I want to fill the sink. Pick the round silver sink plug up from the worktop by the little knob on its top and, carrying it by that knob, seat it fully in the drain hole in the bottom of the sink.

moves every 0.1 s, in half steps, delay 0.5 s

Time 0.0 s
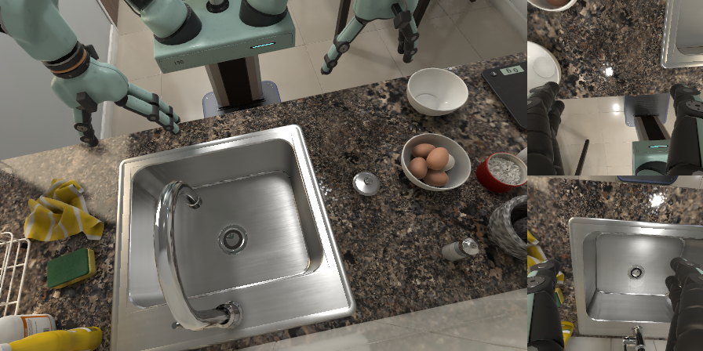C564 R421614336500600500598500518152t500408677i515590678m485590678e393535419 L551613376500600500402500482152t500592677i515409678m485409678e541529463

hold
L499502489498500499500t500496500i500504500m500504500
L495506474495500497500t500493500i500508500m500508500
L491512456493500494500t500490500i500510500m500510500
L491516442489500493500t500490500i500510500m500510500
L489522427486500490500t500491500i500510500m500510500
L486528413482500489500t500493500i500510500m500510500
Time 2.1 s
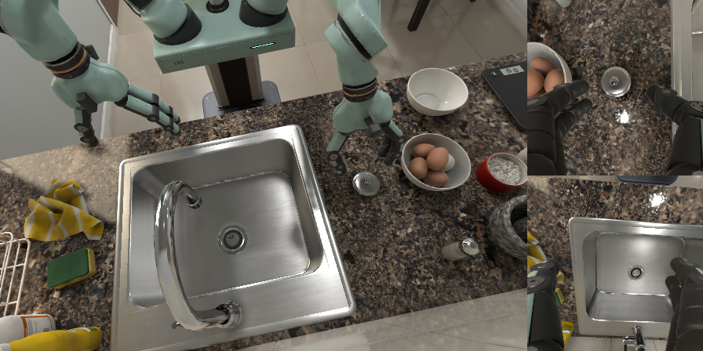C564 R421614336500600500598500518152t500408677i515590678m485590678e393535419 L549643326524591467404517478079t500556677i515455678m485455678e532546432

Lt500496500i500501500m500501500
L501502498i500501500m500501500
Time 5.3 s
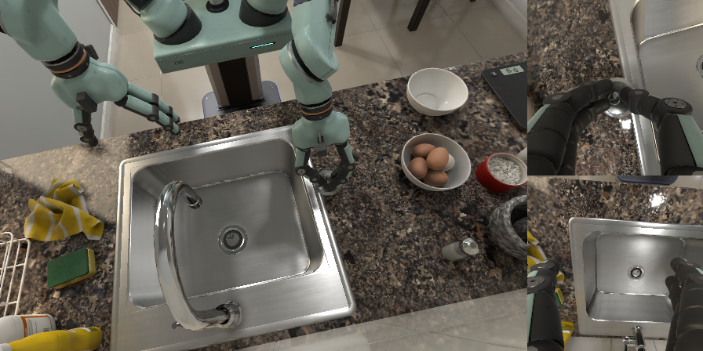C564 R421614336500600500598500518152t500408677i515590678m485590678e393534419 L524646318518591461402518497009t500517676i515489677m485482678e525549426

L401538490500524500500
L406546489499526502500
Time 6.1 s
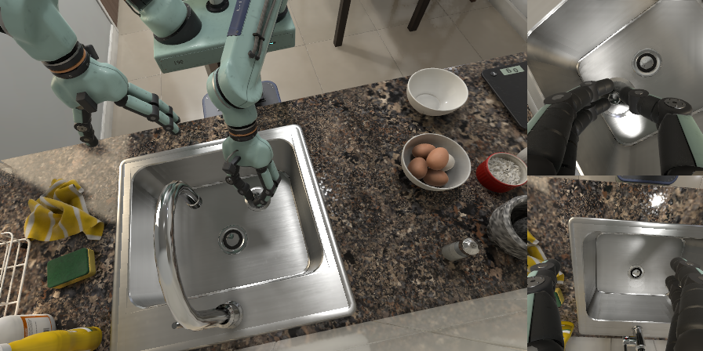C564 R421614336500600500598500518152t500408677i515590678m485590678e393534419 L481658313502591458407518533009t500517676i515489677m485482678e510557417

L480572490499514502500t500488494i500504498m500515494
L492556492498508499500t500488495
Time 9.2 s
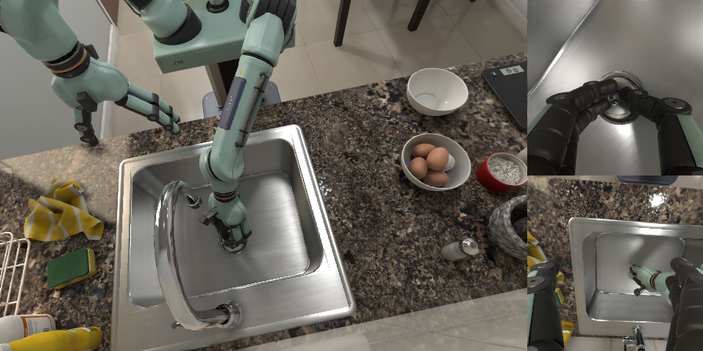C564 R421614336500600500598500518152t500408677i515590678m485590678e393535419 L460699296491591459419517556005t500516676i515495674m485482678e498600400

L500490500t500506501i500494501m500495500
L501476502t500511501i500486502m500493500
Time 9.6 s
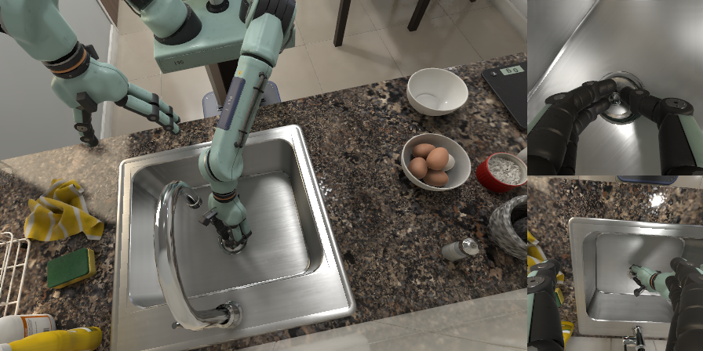C564 R421614336500600500598500518152t500408677i515590678m485590678e393535419 L460699296491591459419518556009t500518676i515493675m485481679e498600400

L504438518t500510500i500485501m500489500
L507430527t500510500i500486500m500489499e524432517
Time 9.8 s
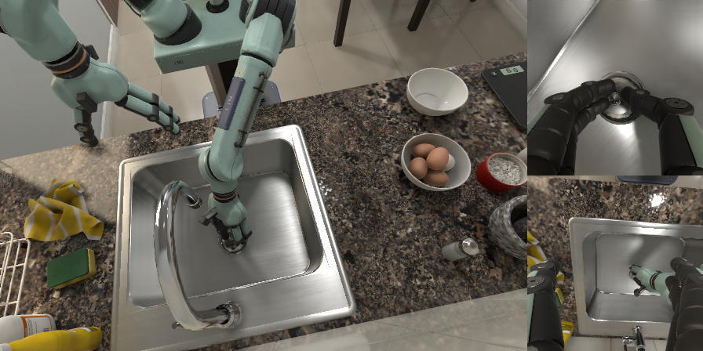C564 R421614336500600500598500518152t500408677i515590678m485590678e393535419 L460698296491591459419518556011t500519676i515491676m485480679e498599400

L509424538t500508500i500490500m500492500
L511426544m500495500
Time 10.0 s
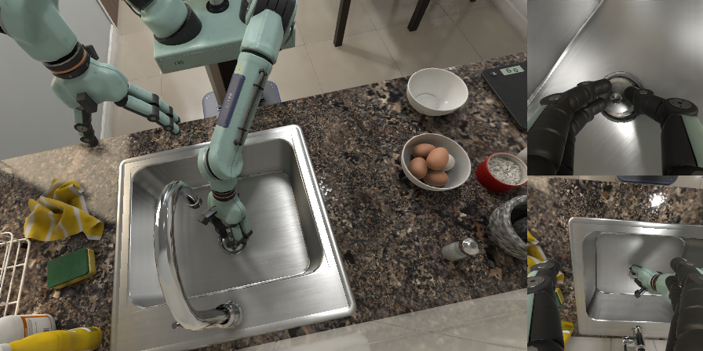C564 R421614335500600500598500518152t500408677i515590678m485590678e393535419 L460695296491591459419518556025t500526677i515483677m485476679e498598400

L508432546i500497500
L509444542
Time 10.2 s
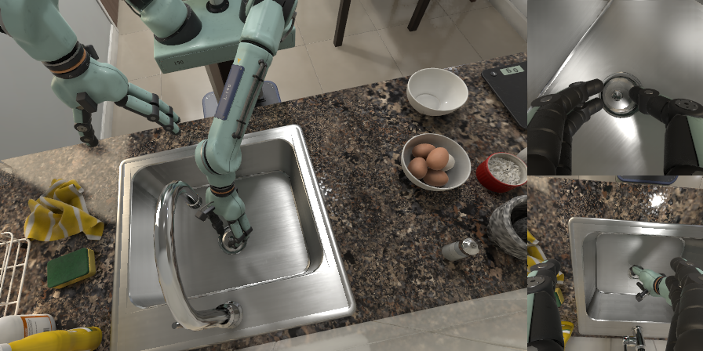C564 R421614336500600500598500518152t500408677i515590678m485590678e393535419 L460690297491591458419518556040t500533677i515472678m485470679e499593401

L507456535
L507468529
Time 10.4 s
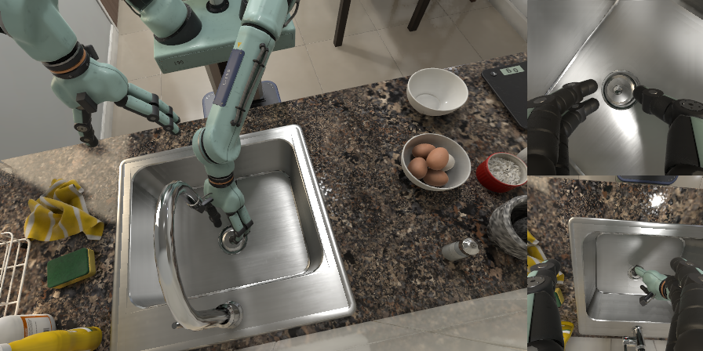C564 R421614336500600500598500518152t500408677i515590678m485590678e393535419 L461682301491590458419518556053t500539677i515464678m485463678e501586403

L505480520
L504490509
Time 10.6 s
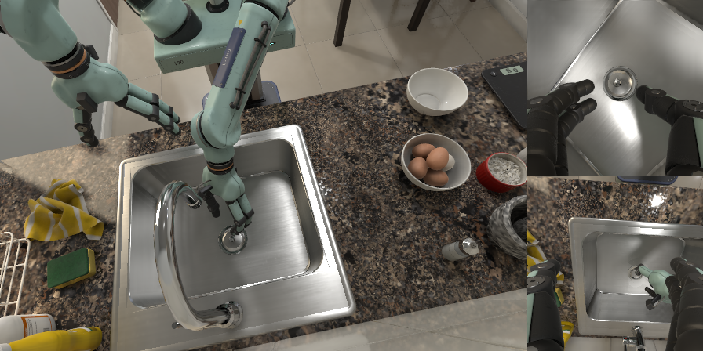C564 R421614336500600500598500518152t500408677i515590678m485590678e393535419 L462674305491590458419518556059t500542677i515461678m485460678e504577406

hold
hold
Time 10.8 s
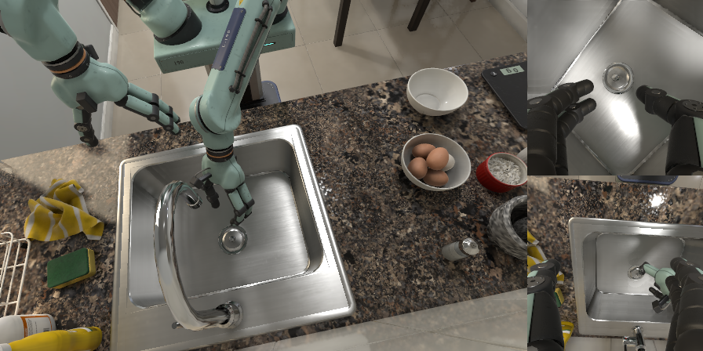C564 R421614336500600500598500518152t500408677i515590678m485590678e393535419 L463669310491590458419518556060t500542677i515460678m485460678e506569409

hold
hold
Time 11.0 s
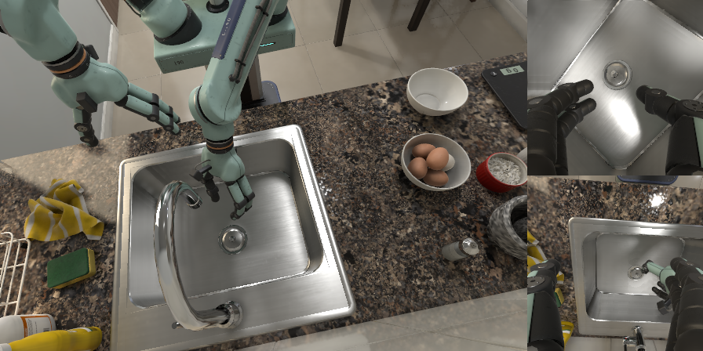C564 R421614336500600500598500518152t500408677i515590678m485590678e393535419 L463665312491590458419518556060t500542677i515460678m485460678e507565412

hold
hold
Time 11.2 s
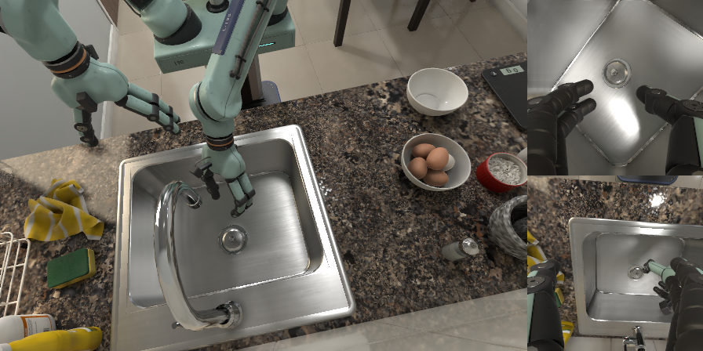C564 R421614336500600500598500518152t500408677i515590678m485590678e393535419 L463665313491591459419518556060t500542677i515460678m485460678e508564413

hold
hold
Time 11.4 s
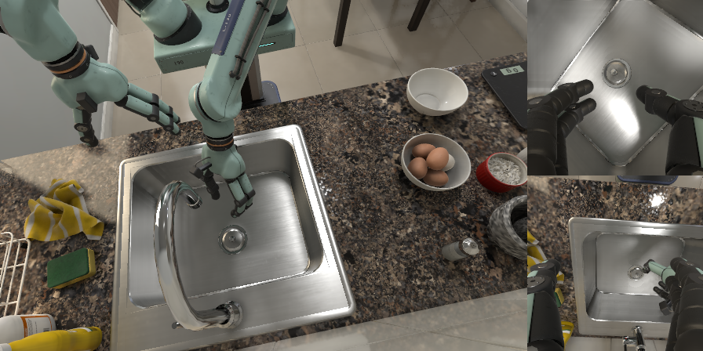C564 R421614336500600500598500518152t500408677i515590678m485590678e393535419 L463665313491591459419518556060t500542677i515460678m485460678e508564413

hold
hold
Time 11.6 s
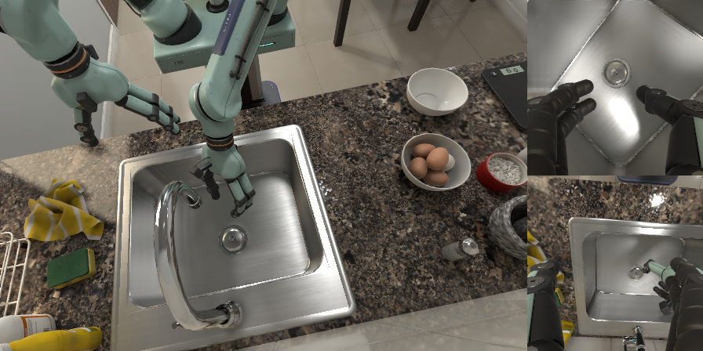C564 R421614336500600500598500518152t500408677i515590678m485590678e393535419 L463665313491591459419518556060t500542677i515460678m485460678e508564413

hold
hold
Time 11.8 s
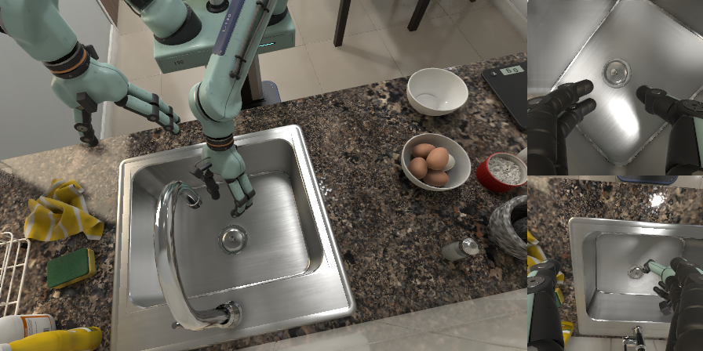C564 R421614336500600500598500518152t500408677i515590678m485590678e393535419 L463665313491591459419518556060t500542677i515460678m485460678e508564413

hold
hold
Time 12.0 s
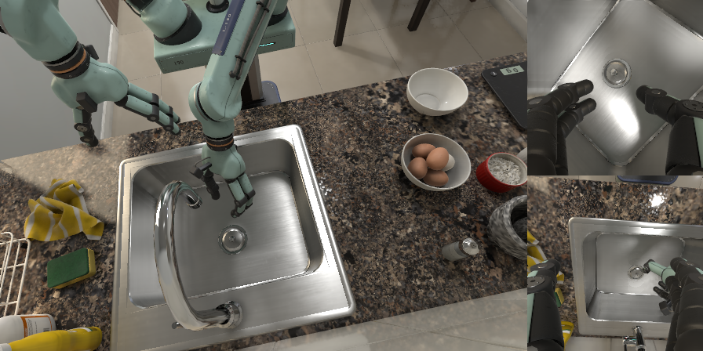C564 R421614336500600500598500518152t500408677i515590678m485590678e393535419 L463665313491591459419518556060t500542677i515460678m485460678e508564413

done
